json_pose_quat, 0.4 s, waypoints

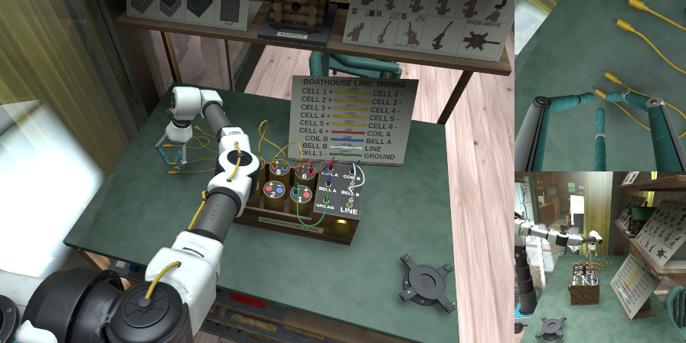R 643 83 57, -10 32 -94, 25 -91 -33, 22, tips 0 -18 200, 15 9 199, -15 9 199. Base. Camera -65 -389 992, 60 14 -78, 19 -98 -3
{"arm": {"position": [0.643, 0.083, 0.057], "rotation": [0.168, -0.977, -0.132, 0.028], "gripper": 0.022, "thumb": [0.000, -0.018, 0.200], "index": [0.015, 0.009, 0.199], "middle": [-0.015, 0.009, 0.199]}, "base": [0.000, 0.000, 0.000]}

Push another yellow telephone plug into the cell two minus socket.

{"arm": {"position": [0.643, 0.084, 0.049], "rotation": [0.168, -0.976, -0.134, 0.025], "thumb": [0.000, -0.017, 0.200]}}
